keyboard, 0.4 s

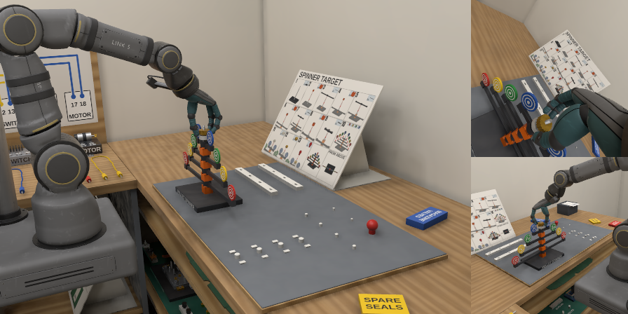R -89 299 1220, 1 100 -1, 76 0 65, 32, tips 13 17 104, 20 62 106, 5 62 105. Base. Camera 487, -1 29 96, 100 4 0

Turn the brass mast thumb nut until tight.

> d1 q19
